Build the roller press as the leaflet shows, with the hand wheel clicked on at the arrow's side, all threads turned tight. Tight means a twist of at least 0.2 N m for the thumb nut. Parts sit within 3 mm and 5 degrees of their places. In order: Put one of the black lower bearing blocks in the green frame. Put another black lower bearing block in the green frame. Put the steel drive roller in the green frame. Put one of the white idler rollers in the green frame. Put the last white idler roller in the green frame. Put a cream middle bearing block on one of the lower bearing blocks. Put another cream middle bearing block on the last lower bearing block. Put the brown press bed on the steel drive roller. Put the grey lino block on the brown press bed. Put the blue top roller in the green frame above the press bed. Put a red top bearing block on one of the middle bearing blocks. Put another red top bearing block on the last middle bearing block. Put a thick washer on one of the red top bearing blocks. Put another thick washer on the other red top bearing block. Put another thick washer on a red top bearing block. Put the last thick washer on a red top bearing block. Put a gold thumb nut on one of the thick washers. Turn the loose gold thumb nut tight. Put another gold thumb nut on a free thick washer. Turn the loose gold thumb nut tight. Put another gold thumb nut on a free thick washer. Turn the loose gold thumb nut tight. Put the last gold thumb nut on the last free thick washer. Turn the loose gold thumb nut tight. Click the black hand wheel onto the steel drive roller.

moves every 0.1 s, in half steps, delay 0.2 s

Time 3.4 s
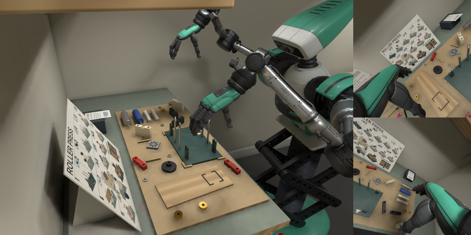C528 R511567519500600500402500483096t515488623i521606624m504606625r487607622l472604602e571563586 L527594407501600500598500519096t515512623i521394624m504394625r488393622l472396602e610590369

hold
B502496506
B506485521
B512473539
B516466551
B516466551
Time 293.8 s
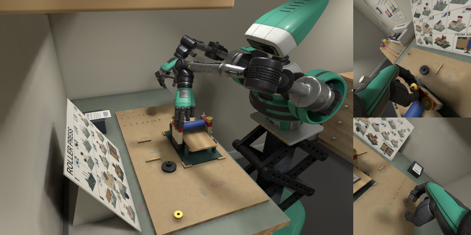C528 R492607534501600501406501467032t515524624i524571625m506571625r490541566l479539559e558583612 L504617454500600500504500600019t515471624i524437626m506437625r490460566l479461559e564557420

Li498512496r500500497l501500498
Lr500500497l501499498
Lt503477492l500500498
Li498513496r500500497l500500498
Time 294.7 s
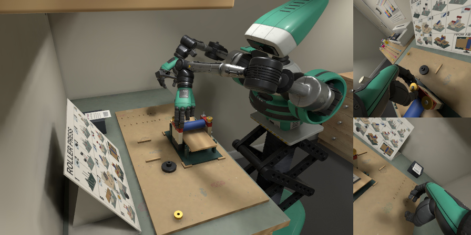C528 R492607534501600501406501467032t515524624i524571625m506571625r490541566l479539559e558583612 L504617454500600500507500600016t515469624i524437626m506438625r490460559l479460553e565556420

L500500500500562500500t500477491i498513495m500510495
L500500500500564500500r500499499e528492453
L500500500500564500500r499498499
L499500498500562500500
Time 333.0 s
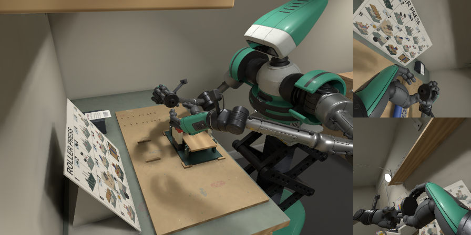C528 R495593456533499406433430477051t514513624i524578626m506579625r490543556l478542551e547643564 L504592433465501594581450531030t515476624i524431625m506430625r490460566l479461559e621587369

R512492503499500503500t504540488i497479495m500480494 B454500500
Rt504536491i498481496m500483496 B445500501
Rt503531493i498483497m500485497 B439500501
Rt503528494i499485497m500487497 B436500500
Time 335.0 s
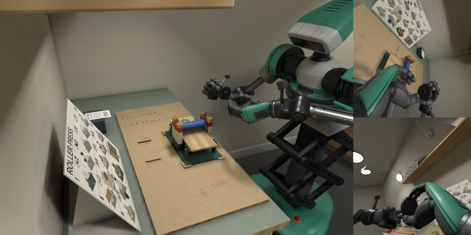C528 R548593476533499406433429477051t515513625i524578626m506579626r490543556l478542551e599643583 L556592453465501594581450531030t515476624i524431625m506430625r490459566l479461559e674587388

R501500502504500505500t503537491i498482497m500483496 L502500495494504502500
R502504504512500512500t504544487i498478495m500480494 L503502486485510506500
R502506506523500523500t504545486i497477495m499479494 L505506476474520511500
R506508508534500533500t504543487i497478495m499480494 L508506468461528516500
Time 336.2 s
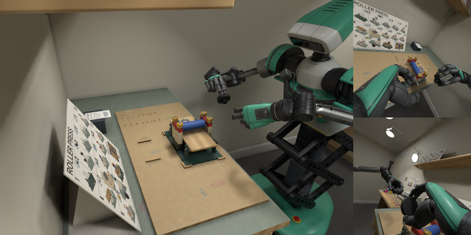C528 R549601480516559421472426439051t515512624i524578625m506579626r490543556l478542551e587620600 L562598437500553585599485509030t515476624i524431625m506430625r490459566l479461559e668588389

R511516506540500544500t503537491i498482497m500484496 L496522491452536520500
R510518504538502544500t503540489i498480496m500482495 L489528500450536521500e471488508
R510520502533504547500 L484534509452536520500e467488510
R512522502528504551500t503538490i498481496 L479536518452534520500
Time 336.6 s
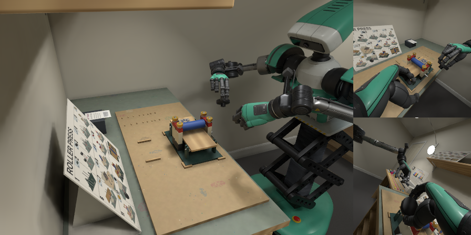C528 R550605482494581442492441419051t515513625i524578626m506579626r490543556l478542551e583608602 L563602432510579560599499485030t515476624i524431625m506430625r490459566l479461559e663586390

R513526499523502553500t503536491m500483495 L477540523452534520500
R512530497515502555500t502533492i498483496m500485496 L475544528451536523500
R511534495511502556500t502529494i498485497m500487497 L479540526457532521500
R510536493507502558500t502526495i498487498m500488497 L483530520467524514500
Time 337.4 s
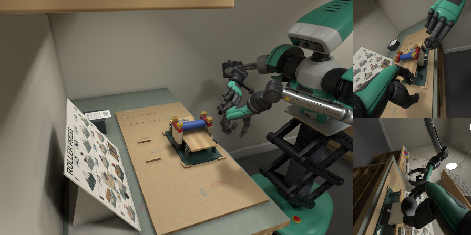C528 R551616482435567464520469407051t515513625i524578625m507579626r490543556l478542551e584609603 L555617436502600502583500445030t515476624i524431625m506430625r490459566l479461559e650585394

R508538494505502559500t502534492i498483497m499485496
R507538495505502559500t502537490i497481496m499483495
R503544497505502557500t503539489i497480495m499482495 L500500500500502500500
R498556494504502550500t503538490i497480496m500482495e542554495
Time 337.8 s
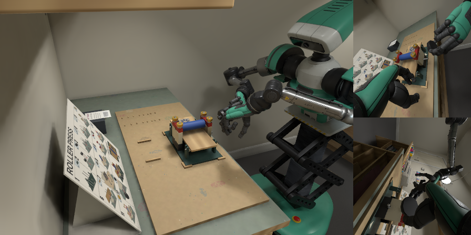C528 R552623481411532467529486406050t515513624i524578625m507579625r490543556l478542551e589620603 L554618437500600500583499444030t515476624i524431625m506430625r490459566l479461559e650585394

R491566493505500537500t503537490 L500500500500500500500
R483566492t502534492i498482497m501484496
R480552493501500506500t502531493i498484497m500485496
R481526495t502528494i498485497m500487497
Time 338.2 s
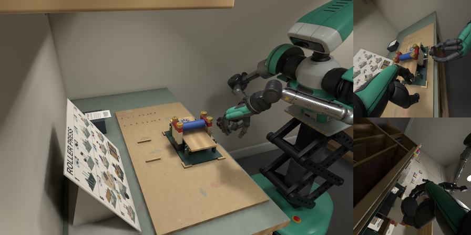C528 R552634480405501468532499405050t515513625i524578625m506579625r490543556l478542551e597631602 L554618436500600500582499443030t515476624i524431625m506430625r490459566l479461559e650585394

R488506497t501526495i498486497m500488497
R493496499t501525495
R497498499i499487498
Rt501527495i499486498
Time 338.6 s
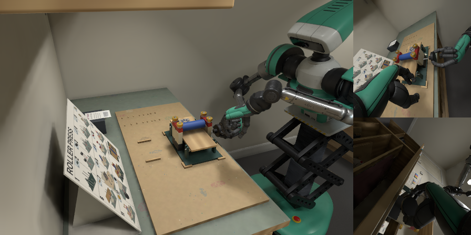C528 R548641478405498468532500405051t515513624i524578625m506579626r490543556l478542551e600635600 L554618436500600500582499443030t515476624i524431625m506430625r490459566l479461559e650585394

Rt502533493i498483497m500485496
R500500500t502535491i498482496m500483495
R500502500502500499500
R500504500502498499500m500484496
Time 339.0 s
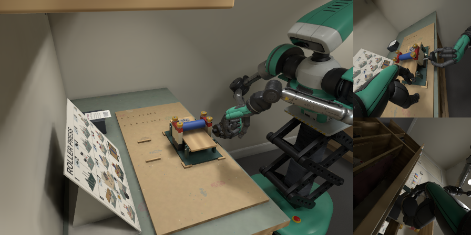C528 R548641478405498468532501405051t515513624i524578625m506579625r490543556l478542551e600635599 L554618436500600500582499443030t515476624i524431625m506430625r490459566l479461559e650585394

Rt503534492
hold
Rt502532493i497483497m500485496
Rt502531493i497484497
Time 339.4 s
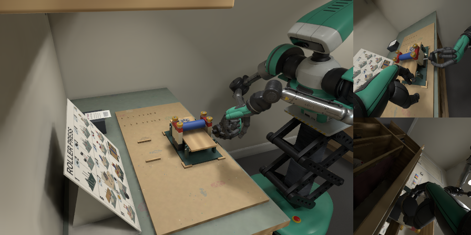C528 R548641478405499467533501405050t515513624i525577625m506579625r490543556l478542551e599635600 L554618436500600500582499443030t515476624i524431625m506430625r490459566l479461559e650585394

R499498498t502529494i497485498m500487497
R498498496501500502500t502528494
R496500495i498485497
R494500496t502528495i498485497
R493498499498500501500
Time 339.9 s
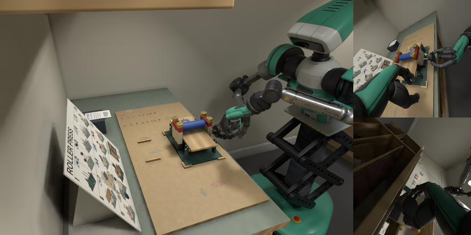C528 R547641478405498467533502405051t515513624i524578626m506579626r490543556l478542551e599635599 L554618436500600500582499443030t515476624i524431625m506430625r490459566l479461559e650585394

R493498499t502529494
R490498498t503531493i498485497m500486496
R490498496t503533492i498484497m500485496
R492498497t503536492i498482497m500484496
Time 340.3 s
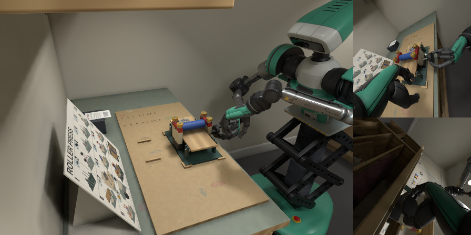C528 R546641477405498467533501405051t515513624i524577625m506579626r490543556l478542551e599635598 L554618437500600500582499443030t515476624i524431625m506430625r490459566l479461559e650585394

R492498497t503537490i498481496
R492498497t503536491
Rt502534492i498482497
Rt502532493i498483497m500485497
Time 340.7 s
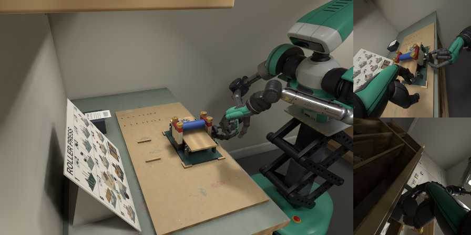C528 R544641477405498468532501405050t515513624i524577625m506579626r490543556l478542551e598635598 L554618437500600500582499443030t515476624i524431625m506430625r490459566l479461559e650585394

Rt502531493i498484497m500486496
Rt502529494i497485497m500487497
R497500499t502527495i497486497m500488497
R495500498
R492498497
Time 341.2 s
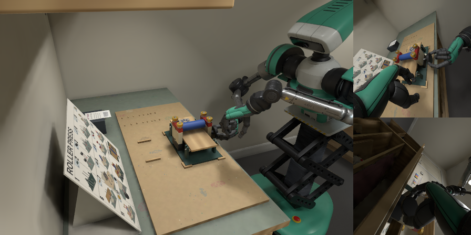C528 R544641476406498467533501405050t515513624i524577625m507579626r490543556l478542551e598635597 L554618437500600500582499443030t515476624i524431625m506430625r490459566l479461559e650585394

R490498498t502530494m500487497
R492500497t502532493i498484497m500486497
R490500498t502536491i498483497m500485496
R488498497t502537491i498482497m500484496
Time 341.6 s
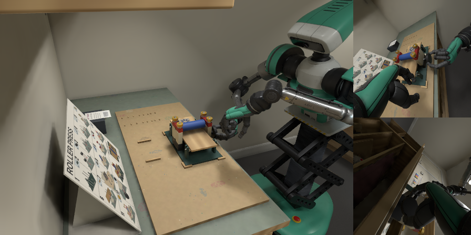C528 R543641476406498467533501406051t515512624i524577625m507578625r490543556l478542551e598635597 L554618437500600500582499443030t515476624i524431625m506430625r490459566l479461559e650585394

R485498495
R482500494t502536491
R481500495
R481498495t502535492i498483497m499484496
hold
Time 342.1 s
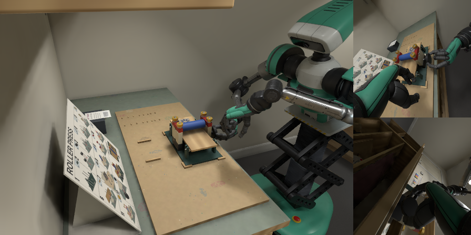C528 R543641476406498467533501406050t515512624i524577625m507578625r490543556l478542551e598636596 L555617437500600500582500443030t515476624i524431625m506430625r490459566l479461559e650585394

R481498495
Rt502534492i498484497m500485496
hold
R479498496
R476498495
R473498494t503536492
R473498494
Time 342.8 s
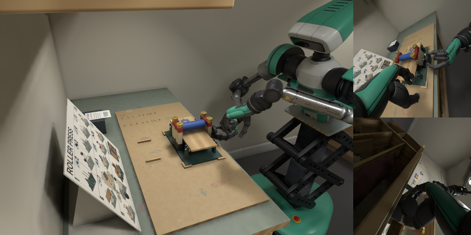C528 R543641476406498467533501406050t515511624i524576625m506577625r490543556l478542551e598636596 L555617437500600499582500443030t515476624i524431625m506430625r490459566l479461559e650585394

R471498493t503538491i498484497m499485496
R468498492
R497504497500500500500
hold
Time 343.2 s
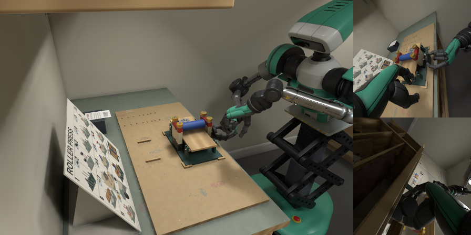C528 R542641475406498467533501406050t515511624i524575625m506577624r490543556l478542551e597636596 L555617437500600499582500443030t515476624i524431625m506430625r490459566l479461559e650585394

R494502496
hold
hold
hold
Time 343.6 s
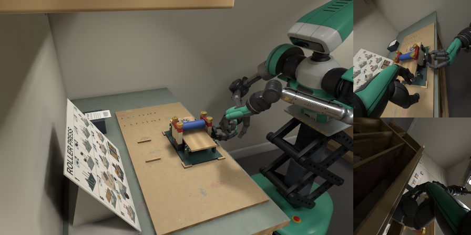C528 R542641475406498467533501406050t514511624i524575625m505576624r490543556l478542551e598636596 L554618437500600500582499443030t515476624i524431625m506430625r490459566l479461559e650585394

hold
R497502497t504536492i498486497m501486496
R499502498t503534493m501487497
R503502501t503533494i498487498
R507502501
R509502501t503532494m500487497
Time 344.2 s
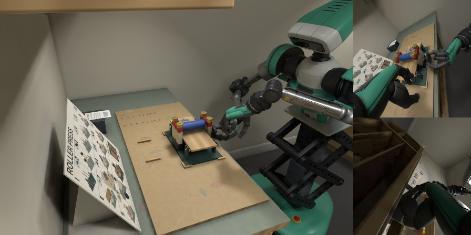C528 R543641476406498467533501406050t514511624i524575625m506577625r490543556l478542551e598636596 L554618437500600500582499443030t515476624i524431625m506430625r490459566l479461559e650585394

R512502502t503530495i499487498
R512502502t503529495i499488498m500488497
R512502502t503528496
R509502501t503527496
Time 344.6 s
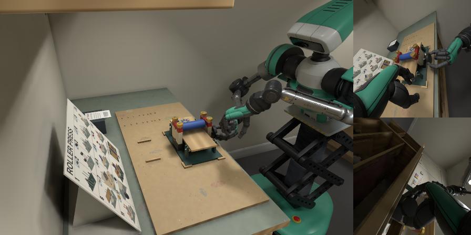C528 R543641476406498467533501406050t514511624i524576626m506577625r490543556l478542551e598636597 L554618436500600500582499443030t515476624i524431625m506430625r490459566l479461559e650585394

Rt503526496i498489498m500488497
Rt503527495i498488498
Rt503528494m500487496
Rt504535492i498484497m500484495
R504502498t504536491i498483496
R498502496t504537491m500483495
R496502495t504536491
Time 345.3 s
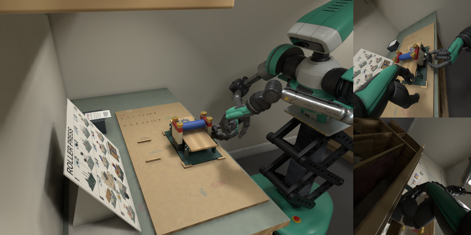C528 R544641476406498467533501406050t515512625i524576626m506577625r490543556l478542551e599636597 L554618436500600500582499443030t515476624i524431625m506430625r490459566l479461559e650585394

Rt503528495i499488498m500488497
Rt501510499i499496499m500496499
R495502498t500499500i500501500m500501500
Ri500502500m500502500
Rt500499500i500503500m500503500
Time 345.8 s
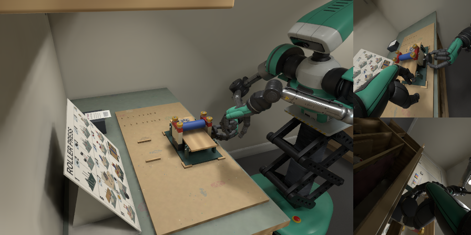C528 R544641476406498467533501406051t515510624i524575625m506577625r490543556l478542551e599636596 L555618437500600500582499443030t515476624i524431625m506430625r490459566l479461559e650585394

Rt501499500i500503500m500503500
Rt501496500i500507500m500506500r500499501l500499501
Rt501492500i500512500m500510500r500500503l500499504
Rt500494500r500499504l500499503
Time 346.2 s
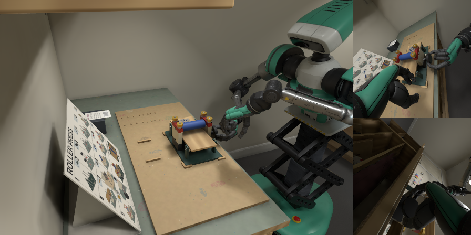C528 R543642475406498467533501406056t514508624i524578625m506580625r490543556l478542551e598636596 L554618436500600500582499443030t515476624i524431625m506430625r490459566l479461559e650585394

Rt500498500r501497504l501499506
R503500501r500498506l501499504 L502498499
R512500503l500500503 L508492494
R525498509t500501500l500500502 L518482486
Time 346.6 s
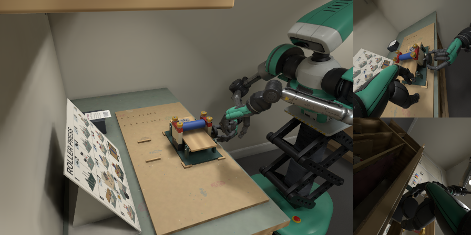C528 R543642475406498467533501406073t515502624i524589625m506589625r490542559l478540554e598636596 L554618436500600500582499443030t515476624i524431625m506430625r490459566l479461559e650585394

R540496513r500500502 L527472477
R548494516 L534466473
R548476516 L537464469
R541456515r500500501l501499501 L538462466
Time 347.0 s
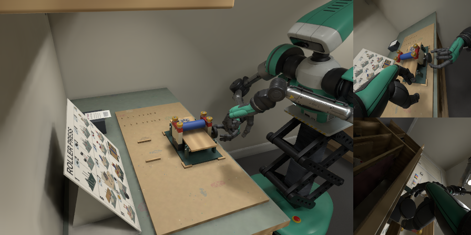C528 R547641477406498467533501406072t515503624i524590625m506590625r490540565l478540559e600636598 L558615434500600500582500443030t515476624i524431625m506430625r490459566l479461559e653584393

R525434509 L537462469
R510422504 L535466470
R501416502e457456501 L528472475
R500418500e457456496 L521480482
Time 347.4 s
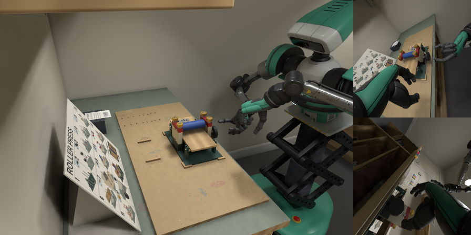C528 R556633480406498467533501406072t515503624i524590625m506590625r490540566l479539560e600633602 L565607427500600500582500443030t515476624i524431625m506430625r490459566l479461559e661583391

R498432501e468466496 L511488491
R500452500e481480495
R500474500e490490498 L500500500
Re497496499
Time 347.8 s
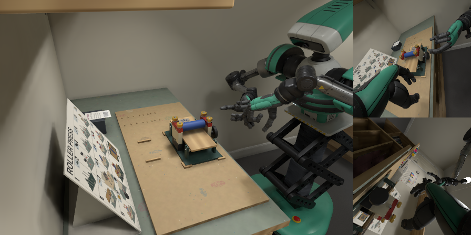C528 R556619480406498467533501406072t515503624i524590625m506590625r490540566l479539560e592625602 L570603424500600500582500443030t515476624i524431625m506430625r490459566l479461559e665582390

hold
hold
hold
hold
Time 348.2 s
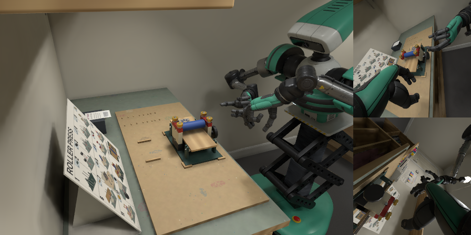C528 R555614480406498467533501406072t515503624i524590625m506590625r490540566l479539560e591623602 L570603424500600500582500443030t515476624i524431625m506430625r490459566l479461559e665582390

hold
hold
hold
hold
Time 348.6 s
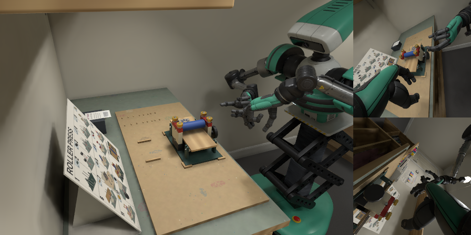C528 R555614480406498467533501406072t515503624i524590625m506590625r490540566l479539560e591624602 L570603424500600500582499443030t515476624i524431625m506430625r490459566l479461559e665582390

hold
hold
hold
hold
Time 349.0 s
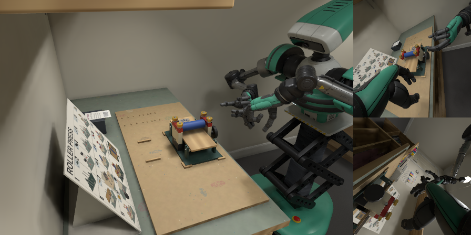C528 R555614480406498467533501406072t515503624i524590625m506590625r490540566l479539560e591624602 L570603424500600500582499443030t515476624i524431625m506430625r490459566l479461559e665582390

done
